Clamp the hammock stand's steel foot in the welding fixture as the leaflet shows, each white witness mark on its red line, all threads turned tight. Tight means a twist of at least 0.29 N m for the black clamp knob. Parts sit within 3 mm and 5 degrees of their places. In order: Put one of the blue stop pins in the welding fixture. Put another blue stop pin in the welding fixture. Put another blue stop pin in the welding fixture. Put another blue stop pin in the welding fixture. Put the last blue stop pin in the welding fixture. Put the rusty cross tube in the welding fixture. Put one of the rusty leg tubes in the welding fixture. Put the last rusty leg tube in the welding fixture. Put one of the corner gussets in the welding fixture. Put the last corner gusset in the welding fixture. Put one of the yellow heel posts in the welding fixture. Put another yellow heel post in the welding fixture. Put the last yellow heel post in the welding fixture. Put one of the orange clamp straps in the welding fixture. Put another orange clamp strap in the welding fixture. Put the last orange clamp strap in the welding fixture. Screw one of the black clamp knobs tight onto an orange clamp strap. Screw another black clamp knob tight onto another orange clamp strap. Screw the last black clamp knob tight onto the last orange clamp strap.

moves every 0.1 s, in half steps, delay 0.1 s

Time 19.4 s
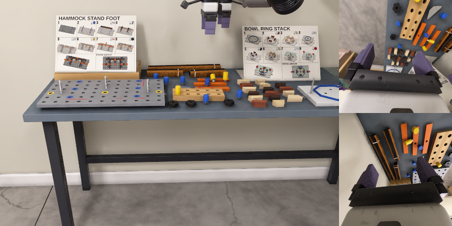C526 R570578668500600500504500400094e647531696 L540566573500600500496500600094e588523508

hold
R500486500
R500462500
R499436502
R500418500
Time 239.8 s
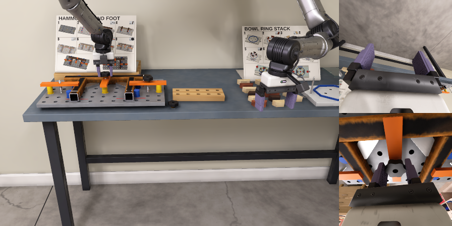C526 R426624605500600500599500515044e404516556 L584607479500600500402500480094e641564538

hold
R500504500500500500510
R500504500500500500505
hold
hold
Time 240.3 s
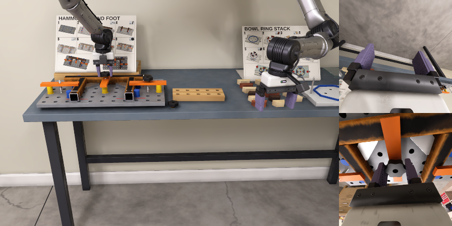C526 R426624605500600500599500512045e404516556 L584607479500600500402500480094e641564538

R501502503
R504500524
R504500542
R490500533500494500500
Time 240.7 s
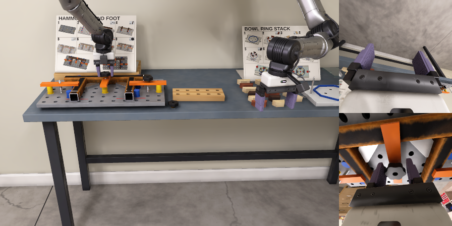C526 R426625609499600500599501512050e404518558 L584607479500600500402500480094e641564538

R480498504501486498500
R490500453500482500500
R509500418500482500500
R522500433497484501500
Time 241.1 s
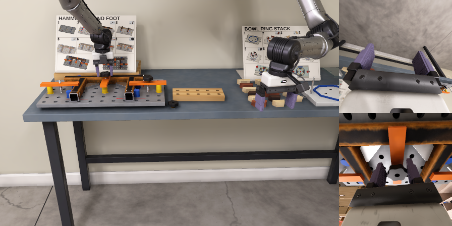C526 R425625605501600501597499522050e404516557 L585607479500600500402500480094e641564538

R524500483497484501500
R504500546500484500500
R480500581500484500500
R468500560500484500500
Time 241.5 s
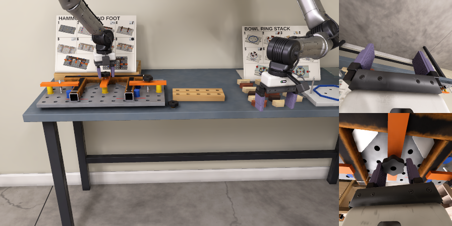C526 R425625607500600499593500536050e404517558 L584607479500600500402500480094e641564538

R472500511500484500500
R502500452500484500500
R530500421500484500500
R536500440499484502500
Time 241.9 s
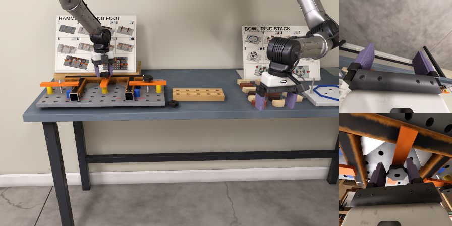C526 R426625603501600500588499547050e404515556 L585607479500600500402500480094e641564538

R527500491499482502500e504510493
R493500546500482500500
R460500572500484500500
R455500551501484498500
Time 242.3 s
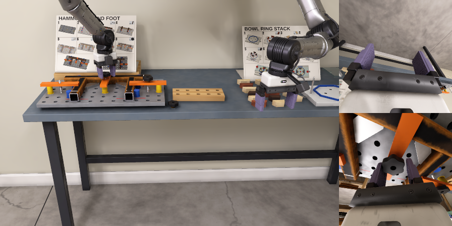C526 R426625605499600499582501557050e404517555 L584607478500600500402500480094e641564538

R471500504501484498500
R511500454500484500500
R549500433499484502500
R550500453499484502500
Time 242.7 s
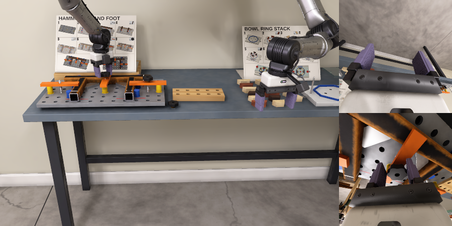C526 R427625603500600500573500568050e404516555 L585607479500600500402500480094e641564538

R528500498499484502500
R481500542500484500500
R442500558500484500500
R444500537501484498500
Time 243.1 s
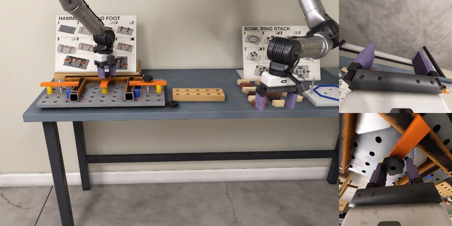C526 R424625607499600499564501577050e404518557 L585607479500600500402500480094e641564538

R470500497501484498500
R523500458500484500500
R564500447500484500500
R561502467497484501500
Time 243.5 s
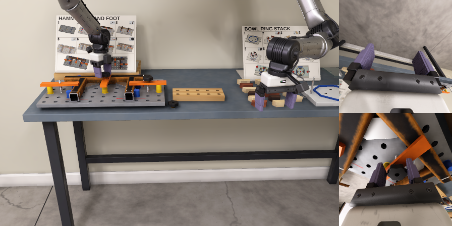C526 R427625603500600501554499584050e404516555 L584607479500600500402500480094e641564538

R527502504497484501500
R472500538500482500500e504514506
R430498543500482500500
R437498520503484499500
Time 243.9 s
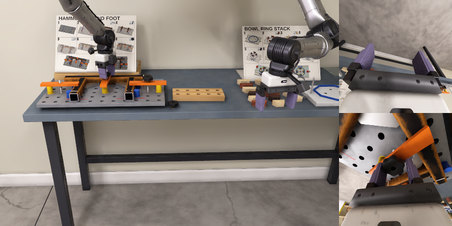C526 R424625607500600499542501591050e405518556 L585607478500600500402500480094e641564538

R474498489502484501500
R533500465500484500500
R577502467500484500500
R566502484498484499500
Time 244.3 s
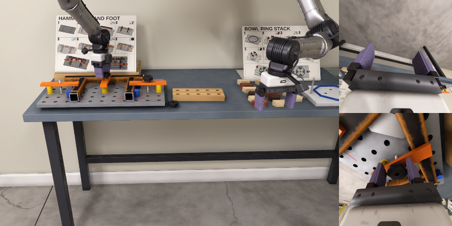C526 R425625605500600501532499595050e404516555 L584607479500600500402500480094e641564538

R525502512498484499500
R463500529500484500500
R421500524500484500500
R430498506502484501500
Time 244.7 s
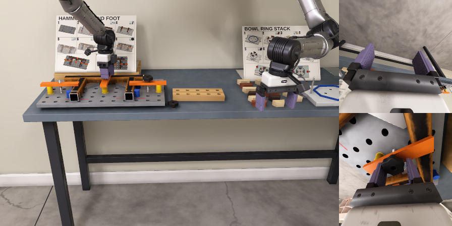C526 R423625606500600499518501598050e405518556 L585607479500600500402500480094e641564538

R478498482502484501500
R541500476500484500500
R583502485500484500500
R569502501498484499500
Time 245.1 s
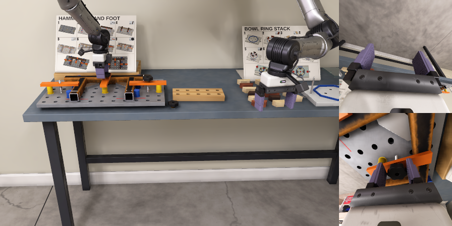C526 R428625604500600501506499600049e405517555 L584607479500600500402500480094e641564538

R522502520498484499500
R456500516500484500500e501502498
R418500504500482500500
R432498489502484501500
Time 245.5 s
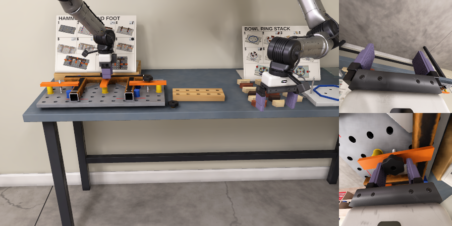C526 R423625605500600499493501600049e405518554 L585607479500600500402500480094e641564538

R482496478502484501500
R546500487500484500500
R583502508500484500500
R566502519498484499500
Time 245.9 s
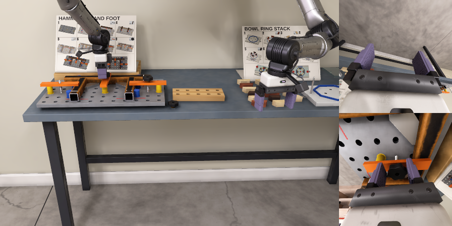C526 R428625605499600501480499598049e405518554 L584607479500600500402500480094e641564538

R515502523498484499500
R454500506500484500500
R419500483500484500500
R436498471502484501500
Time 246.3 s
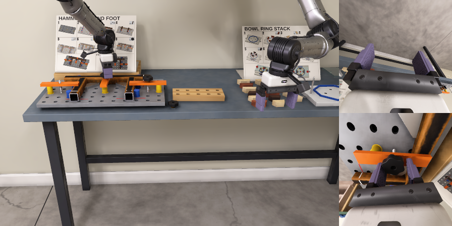C526 R423625605500600499468501595049e405518554 L585607479500600500402500480094e641564538

R486498473502484501500
R547500499500484500500
R577502529500482500500
R562502537499484497500
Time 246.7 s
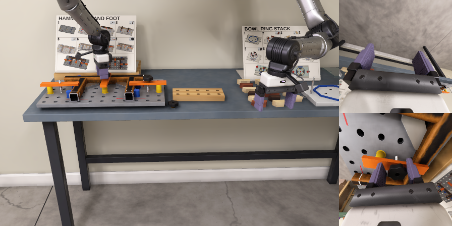C526 R428625605499600500456499590049e405519554 L584607479500600500402500480094e641564538

R514502529498484499500
R475500501500484500500
R465498476500484500500
R471498477
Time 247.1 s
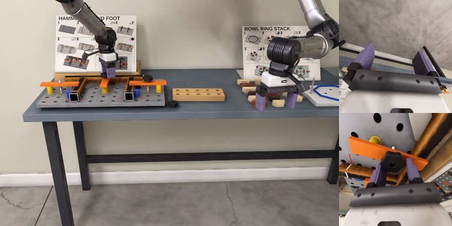C526 R428625607500600500447500585049e406521555 L585607479500600500402500480094e641564538

R491500491500498500500
R501502498
hold
hold
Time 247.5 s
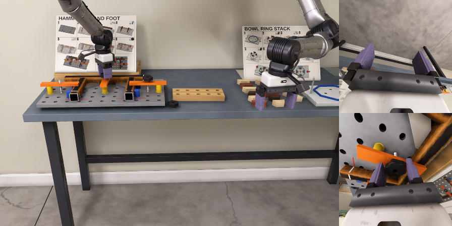C526 R426625605500600500444500583049e405518554 L585607479500600500402500480094e641564538

hold
R502500501500500500460
R500500500500500500460
R500500500500500500460
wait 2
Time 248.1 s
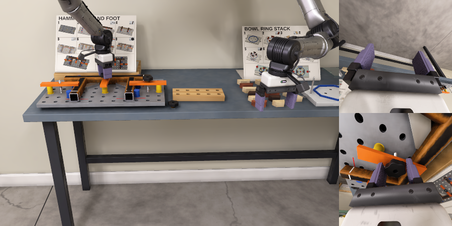C526 R425625605500600500444500583049e405518554 L584607479500600500402500480094e641564538

R500500500500500500490
R500500500500500500490
R500500500500500500490
R500500500500524500500
R500500500500568500500e501502498
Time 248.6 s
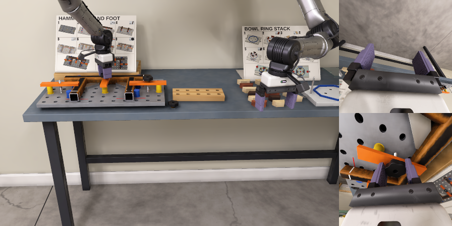C526 R425625605500600500444500583045e405518554 L584607479500600500402500480094e641564538

R500500500500600500500
R500500500500608500500
R500500500500586500500
R501500498500542500500
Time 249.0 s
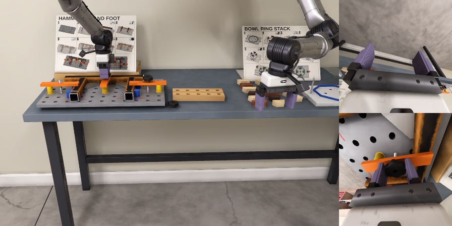C526 R425625605500600500513500599045e405518555 L584607479500600500402500480094e641564538

hold
hold
R501500498500500500500
R501500498500524500500
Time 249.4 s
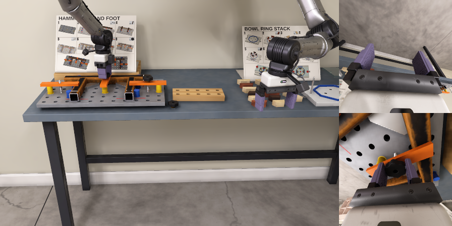C526 R425625605500600500523500597045e405518555 L584607479500600500402500480094e641564538

R501500498500568500500
R501500498500598500500
R501500498500608500500
R501500498500586500500
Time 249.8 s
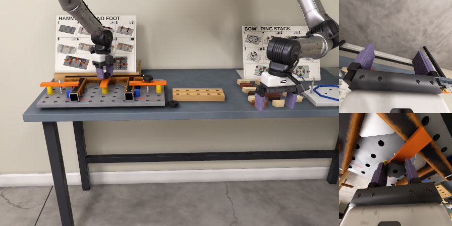C526 R425625605500600500576500565045e404517556 L584607479500600500402500480094e641564538

R501500498500542500500
R499500497500514500500
hold
hold
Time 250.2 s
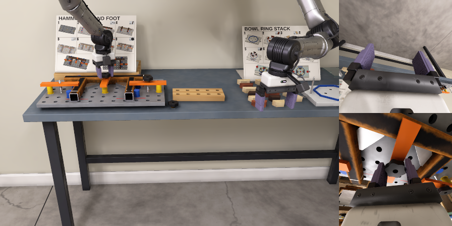C526 R426625605500600500586500550045e404517557 L585607479500600500402500480094e641564538

R499500497500502500511
hold
hold
hold
hold
